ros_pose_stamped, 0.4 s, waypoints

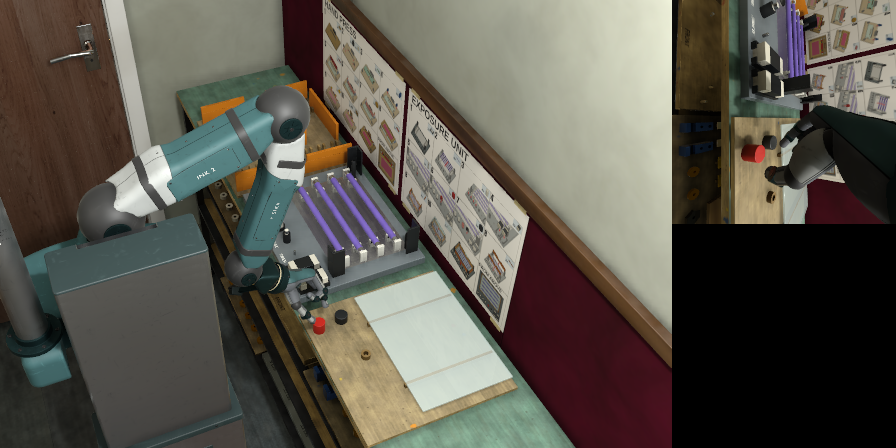R 42 -371 894, -44 -31 -84, 58 -82 0, 22, tips 15 21 124, 15 72 126, 6 43 74. Base. Camera -1027 53 2225, 67 -29 -68, -40 -92 0
pose: {position: {x: 0.0417, y: -0.3707, z: 0.8941}, orientation: {x: 0.914, y: 0.290, z: -0.270, w: 0.086}}
gripper: {position: 0.0218}
thumb: {thumb_x: 0.0150, thumb_y: 0.0211, thumb_z: 0.1240}
index: {index_x: 0.0150, index_y: 0.0724, index_z: 0.1255}
middle: {middle_x: 0.0063, middle_y: 0.0435, middle_z: 0.0739}
base: {forward: 0.0000, left: 0.0000, turn_left: 0.000}

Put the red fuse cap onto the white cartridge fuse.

pose: {position: {x: 0.0409, y: -0.3715, z: 0.8549}, orientation: {x: 0.914, y: 0.289, z: -0.271, w: 0.086}}
thumb: {thumb_x: 0.0156, thumb_y: 0.0207, thumb_z: 0.1240}
index: {index_x: 0.0149, index_y: 0.0725, index_z: 0.1255}
middle: {middle_x: 0.0066, middle_y: 0.0440, middle_z: 0.0737}
